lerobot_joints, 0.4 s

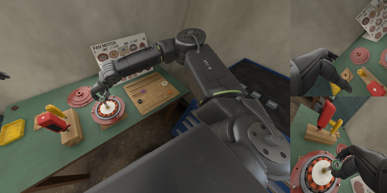R joints 98 28 -106 107 73 -43 33, 485 32 148, 0 0 -100, 56 83 0, 29, tips 13 19 104, 20 60 105, 5 61 105, -8 35 48, -18 34 43. L joints 147 61 -128 113 91 -67 49, 502 271 347, 0 0 -100, -100 0 0, 81, tips 13 10 103, 18 -89 104, 3 -90 105, -11 -90 102, -24 -88 86. Torso joints 710. Base. Camera 120 -33 564, 53 -27 -80, -46 -89 0
{"right_j1.pos": 98.1, "right_j2.pos": 27.5, "right_j3.pos": -106.2, "right_j4.pos": 107.4, "right_j5.pos": 73.5, "right_j6.pos": -42.9, "right_j7.pos": 32.9, "right_grip.pos": 36, "right_thumb_x.pos": 12.9, "right_thumb_y.pos": 19.1, "right_thumb_z.pos": 104.1, "right_index_x.pos": 20.0, "right_index_y.pos": 60.4, "right_index_z.pos": 105.0, "right_middle_x.pos": 5.4, "right_middle_y.pos": 60.7, "right_middle_z.pos": 105.2, "right_ring_x.pos": -8.1, "right_ring_y.pos": 34.6, "right_ring_z.pos": 47.9, "right_little_x.pos": -18.0, "right_little_y.pos": 34.4, "right_little_z.pos": 43.4, "left_j1.pos": 147.2, "left_j2.pos": 60.8, "left_j3.pos": -128.3, "left_j4.pos": 113.5, "left_j5.pos": 91.0, "left_j6.pos": -67.5, "left_j7.pos": 49.2, "left_grip.pos": 100, "left_thumb_x.pos": 12.7, "left_thumb_y.pos": 10.3, "left_thumb_z.pos": 103.3, "left_index_x.pos": 17.7, "left_index_y.pos": -89.1, "left_index_z.pos": 104.2, "left_middle_x.pos": 3.3, "left_middle_y.pos": -89.6, "left_middle_z.pos": 105.2, "left_ring_x.pos": -10.5, "left_ring_y.pos": -90.1, "left_ring_z.pos": 102.1, "left_little_x.pos": -23.7, "left_little_y.pos": -87.9, "left_little_z.pos": 85.7, "t1.pos": 710.4, "forward.pos": 0.0, "left.pos": 0.0, "turn_left.pos": 0.0}

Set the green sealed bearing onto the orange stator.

{"right_j1.pos": 97.3, "right_j2.pos": 27.5, "right_j3.pos": -106.6, "right_j4.pos": 107.3, "right_j5.pos": 72.4, "right_j6.pos": -42.5, "right_j7.pos": 33.3, "right_grip.pos": 17, "right_thumb_x.pos": 13.6, "right_thumb_y.pos": 30.2, "right_thumb_z.pos": 101.6, "right_index_x.pos": 19.2, "right_index_y.pos": 54.6, "right_index_z.pos": 104.0, "right_middle_x.pos": 5.2, "right_middle_y.pos": 54.2, "right_middle_z.pos": 103.9, "right_ring_x.pos": -8.2, "right_ring_y.pos": 34.7, "right_ring_z.pos": 47.6, "right_little_x.pos": -17.4, "right_little_y.pos": 33.6, "right_little_z.pos": 43.9, "left_j1.pos": 147.2, "left_j2.pos": 60.8, "left_j3.pos": -128.3, "left_j4.pos": 113.5, "left_j5.pos": 91.0, "left_j6.pos": -67.4, "left_j7.pos": 49.2, "left_grip.pos": 100, "left_thumb_x.pos": 12.7, "left_thumb_y.pos": 10.3, "left_thumb_z.pos": 103.3, "left_index_x.pos": 17.7, "left_index_y.pos": -89.1, "left_index_z.pos": 104.2, "left_middle_x.pos": 3.3, "left_middle_y.pos": -89.6, "left_middle_z.pos": 105.2, "left_ring_x.pos": -10.5, "left_ring_y.pos": -90.1, "left_ring_z.pos": 102.1, "left_little_x.pos": -23.7, "left_little_y.pos": -87.9, "left_little_z.pos": 85.7, "t1.pos": 710.4, "forward.pos": 0.0, "left.pos": 0.0, "turn_left.pos": 0.0}
